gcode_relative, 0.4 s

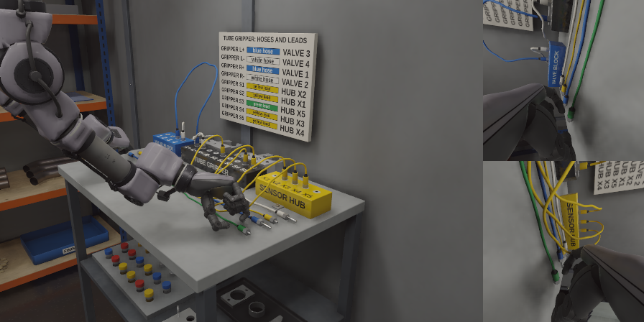R 343 -325 905, 2 -75 -67, 99 -7 11, 19, tips 15 23 108, 23 71 109, 5 44 74, -11 40 66, -27 38 59. L 344 329 906, 1 75 -66, -99 -9 -11, 20, tips 15 -23 108, 23 -71 109, 5 -44 74, -11 -40 66, -27 -38 59. Base. Camera -149 -904 1309, 62 71 -32, 76 -66 1

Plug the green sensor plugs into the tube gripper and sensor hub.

T1 G91 G1 X9.6 Y-2.6 Z-1.9 A-0.4 B-3.8 C-1.8 S15.5
T1 M100 (thumb) 0.0 0.6 0.6
T1 M100 (index) 0.6 -3.2 -0.3
T1 M100 (middle) 0.0 0.0 0.5
T1 M100 (ring) 0.0 0.0 0.5
T1 M100 (little) 0.0 -1.0 1.0
T2 G91 G1 X9.5 Y2.3 Z-1.9 A0.2 B-3.7 C1.7 S15.6
T2 M100 (thumb) -0.5 -0.7 0.5
T2 M100 (index) -0.3 2.1 -0.3
T2 M100 (middle) 0.0 0.1 0.3
T2 M100 (ring) 0.0 0.0 0.5
T2 M100 (little) 0.0 0.0 1.8
